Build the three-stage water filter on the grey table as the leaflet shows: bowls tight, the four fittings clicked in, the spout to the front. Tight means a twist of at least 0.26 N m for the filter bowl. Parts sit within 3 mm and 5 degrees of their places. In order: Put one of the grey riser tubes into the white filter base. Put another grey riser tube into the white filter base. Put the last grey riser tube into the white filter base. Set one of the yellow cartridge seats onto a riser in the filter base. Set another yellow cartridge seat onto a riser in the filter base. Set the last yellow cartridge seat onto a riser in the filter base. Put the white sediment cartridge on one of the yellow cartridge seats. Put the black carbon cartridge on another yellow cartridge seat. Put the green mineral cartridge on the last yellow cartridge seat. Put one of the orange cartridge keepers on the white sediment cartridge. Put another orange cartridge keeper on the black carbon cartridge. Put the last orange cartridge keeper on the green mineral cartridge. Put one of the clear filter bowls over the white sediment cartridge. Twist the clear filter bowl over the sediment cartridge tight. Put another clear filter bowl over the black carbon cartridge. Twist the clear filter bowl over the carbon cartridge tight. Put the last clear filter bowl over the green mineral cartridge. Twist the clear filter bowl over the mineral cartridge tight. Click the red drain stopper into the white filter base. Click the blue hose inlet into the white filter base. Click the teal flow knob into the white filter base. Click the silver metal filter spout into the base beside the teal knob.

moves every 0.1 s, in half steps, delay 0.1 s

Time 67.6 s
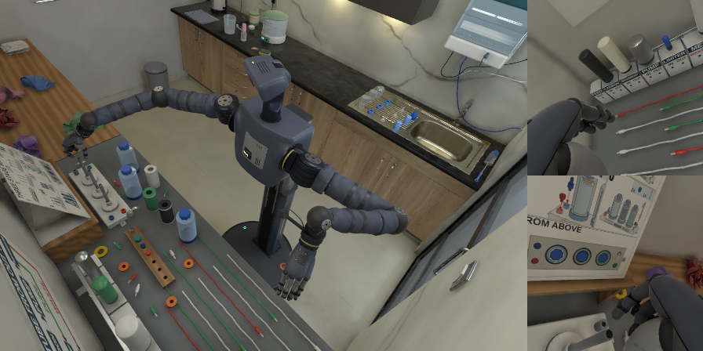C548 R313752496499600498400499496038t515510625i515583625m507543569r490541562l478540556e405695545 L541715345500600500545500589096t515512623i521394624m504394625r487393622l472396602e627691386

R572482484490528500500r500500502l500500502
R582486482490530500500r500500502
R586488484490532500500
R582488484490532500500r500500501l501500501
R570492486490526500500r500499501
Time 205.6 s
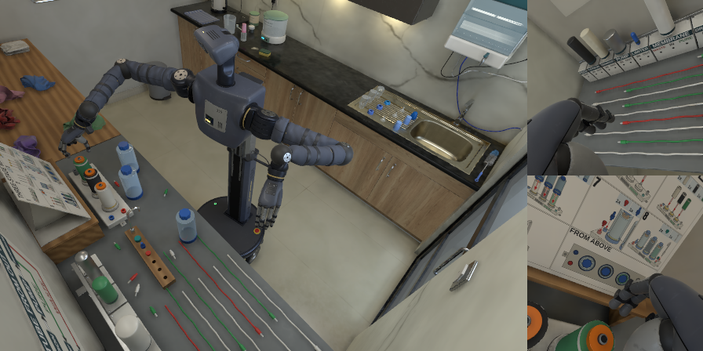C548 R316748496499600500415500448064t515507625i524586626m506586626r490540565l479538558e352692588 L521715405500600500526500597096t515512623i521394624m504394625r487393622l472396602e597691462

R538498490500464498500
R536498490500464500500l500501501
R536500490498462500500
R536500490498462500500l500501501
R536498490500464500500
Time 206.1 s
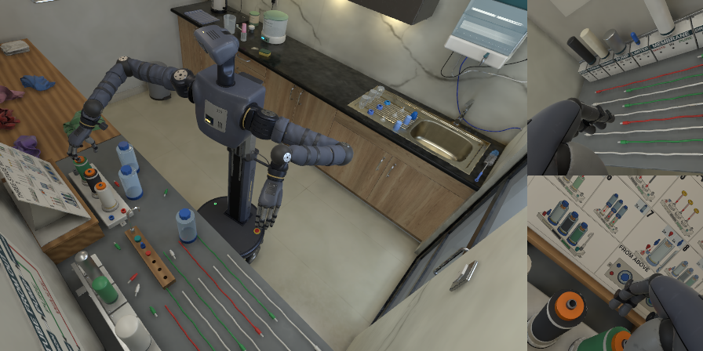C548 R326748492500600500439500421064t515507625i524586626m507586626r490540566l479539559e353691592 L521715405500600500526500597096t515512623i521394624m504394625r487393622l472396602e597691462

R536498492500464500500
R538500492500464498500
R538500492500464498500
R536500492500462500500
R536500492500462500500
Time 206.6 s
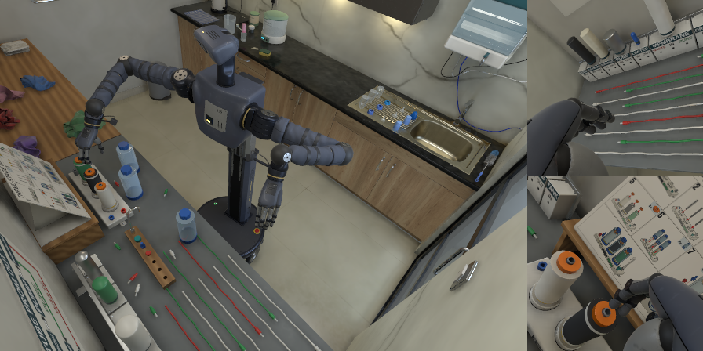C548 R337747490500600500470500405064t515507625i524586626m507586626r490540566l478539559e353690592 L521715405500600500526500597096t515512623i521394624m504394625r487393622l472396602e597691462

R536498492500464500500
R536498494500464500500
R536498494500464498500e494494492
R536498494500464498500e494494486
R536498494500462500500e494500486
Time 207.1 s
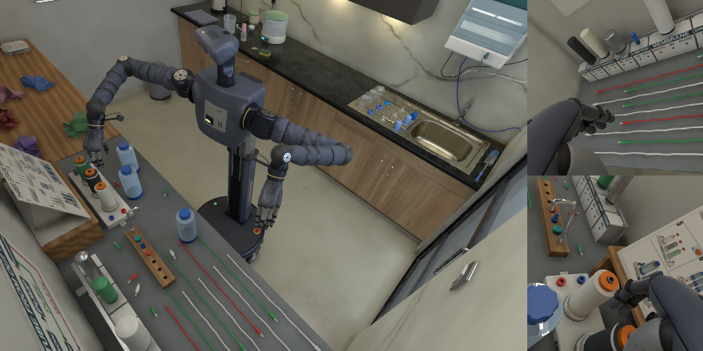C548 R348747488500600500508500400064t515507625i524586626m507586626r490540566l478539559e352690590 L521715405500600500526500597096t515512623i521394624m504394625r487393622l472396602e597691462

R538502496500462500500e496508488
R536500496500464500500e494508484
R534500496500464498500
R534498496500464498500
R536498496500462500500
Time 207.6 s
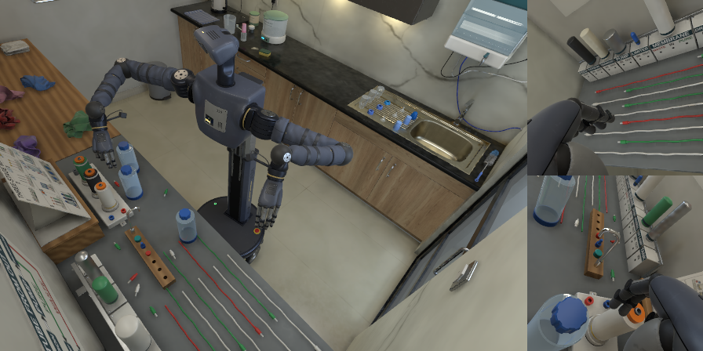C548 R358747487500600500543500410064t515507625i524586626m507586626r490540566l478539559e351692586 L521715405500600500526500597096t515512623i521394624m504394625r487393622l472396602e597691462

R536500496500464500500
R534502496500466500500
R530506498500468500500
R522520498500476500500
R512530500502486498500
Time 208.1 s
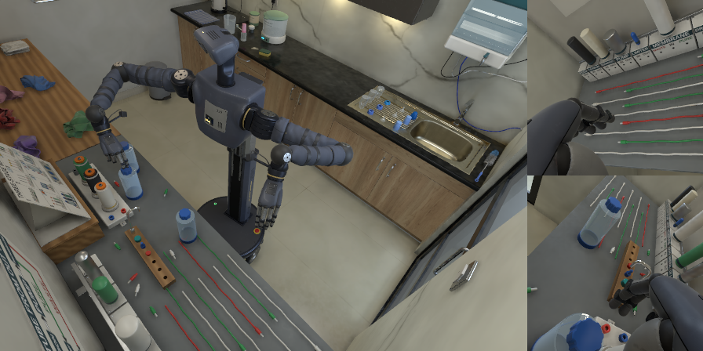C548 R366749486499600499568500427064t515507625i524586626m507586626r490540566l478539559e349694580 L521715405500600500526500597096t515512623i521394624m504394625r487393622l472396602e597691462

R506522500
hold
hold
hold
hold
R498510502
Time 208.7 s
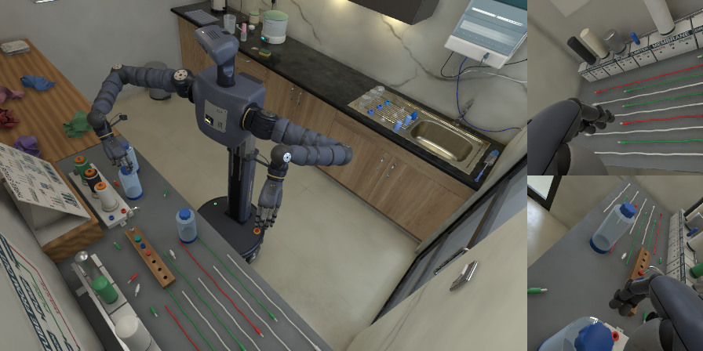C548 R367751486500600500570500429064t515507625i524586626m507586626r490540566l478539559e349695579 L521715405500600500526500597096t515512623i521394624m504394625r487393622l472396602e597691462

R496524502
R498530502
R500528502
R500528500498500502500
R500524500
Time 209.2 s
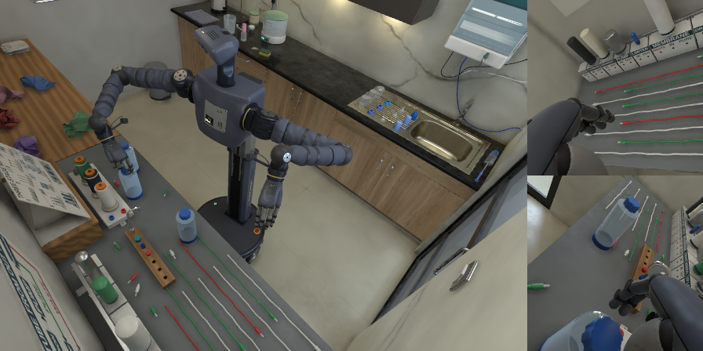C548 R366758487500600500570500428064t515507625i524586626m507586626r490540566l478539559e349697579 L521715405500600500526500597096t515512623i521394624m504394625r487393622l472396602e597691462

R502514500
hold
hold
R500500502
Rt500503500i500497500m500496500
Rt500504500i500496500m500495500
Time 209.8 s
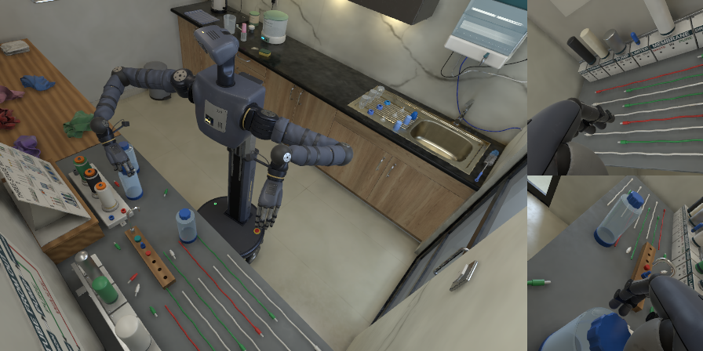C548 R367761487499600500570500428063t515507625i524586626m507585626r490540566l478539559e349698579 L521715405500600500526500597096t515512623i521394624m504394625r487393622l472396602e597691462

Ri500496500m500495500
Rt500504500i500496500m500495500
Ri500495500m500494500
Rt500504500i500495500m500494500
Rt500504500i500495500m500494500
